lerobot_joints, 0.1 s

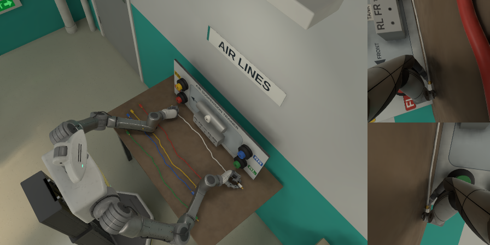R joints 27 32 -42 70 -28 -46 20, 750 -376 791, 41 -74 -53, 88 48 2, 12, tips 15 30 134, 16 69 136, 7 47 80, -11 44 71. L joints 28 31 -48 74 -29 -42 18, 751 292 791, 57 64 -52, -75 66 -2, 13, tips 15 -29 134, 16 -69 136, 6 -47 80, -11 -43 71. Torso joints 760. Base. Camera 131 -603 2493, 31 39 -87, 80 -61 1
{"right_j1.pos": 26.6, "right_j2.pos": 31.8, "right_j3.pos": -42.3, "right_j4.pos": 70.4, "right_j5.pos": -27.8, "right_j6.pos": -46.2, "right_j7.pos": 19.9, "right_grip.pos": 11, "right_thumb_x.pos": 15.2, "right_thumb_y.pos": 29.6, "right_thumb_z.pos": 133.7, "right_index_x.pos": 16.1, "right_index_y.pos": 68.8, "right_index_z.pos": 136.5, "right_middle_x.pos": 6.8, "right_middle_y.pos": 46.6, "right_middle_z.pos": 80.3, "right_ring_x.pos": -10.9, "right_ring_y.pos": 43.7, "right_ring_z.pos": 71.4, "left_j1.pos": 27.6, "left_j2.pos": 31.4, "left_j3.pos": -48.5, "left_j4.pos": 74.1, "left_j5.pos": -28.7, "left_j6.pos": -41.6, "left_j7.pos": 18.5, "left_grip.pos": 12, "left_thumb_x.pos": 15.0, "left_thumb_y.pos": -28.7, "left_thumb_z.pos": 133.8, "left_index_x.pos": 16.1, "left_index_y.pos": -68.7, "left_index_z.pos": 136.3, "left_middle_x.pos": 6.5, "left_middle_y.pos": -46.7, "left_middle_z.pos": 79.9, "left_ring_x.pos": -11.1, "left_ring_y.pos": -43.0, "left_ring_z.pos": 71.3, "t1.pos": 760.0, "forward.pos": 0.0, "left.pos": 0.0, "turn_left.pos": 0.0}

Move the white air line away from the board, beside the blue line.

{"right_j1.pos": 26.9, "right_j2.pos": 31.5, "right_j3.pos": -42.7, "right_j4.pos": 69.1, "right_j5.pos": -26.4, "right_j6.pos": -46.0, "right_j7.pos": 19.4, "right_grip.pos": 8, "right_thumb_x.pos": 15.3, "right_thumb_y.pos": 28.5, "right_thumb_z.pos": 133.9, "right_index_x.pos": 17.6, "right_index_y.pos": 59.3, "right_index_z.pos": 135.5, "right_middle_x.pos": 6.9, "right_middle_y.pos": 46.4, "right_middle_z.pos": 80.0, "right_ring_x.pos": -10.9, "right_ring_y.pos": 43.8, "right_ring_z.pos": 70.6, "left_j1.pos": 27.9, "left_j2.pos": 31.2, "left_j3.pos": -49.1, "left_j4.pos": 72.8, "left_j5.pos": -27.0, "left_j6.pos": -41.3, "left_j7.pos": 17.9, "left_grip.pos": 10, "left_thumb_x.pos": 14.1, "left_thumb_y.pos": -27.7, "left_thumb_z.pos": 133.9, "left_index_x.pos": 17.6, "left_index_y.pos": -60.2, "left_index_z.pos": 135.4, "left_middle_x.pos": 6.3, "left_middle_y.pos": -46.8, "left_middle_z.pos": 80.2, "left_ring_x.pos": -11.1, "left_ring_y.pos": -43.0, "left_ring_z.pos": 71.4, "t1.pos": 757.8, "forward.pos": 0.0, "left.pos": 0.0, "turn_left.pos": 0.0}
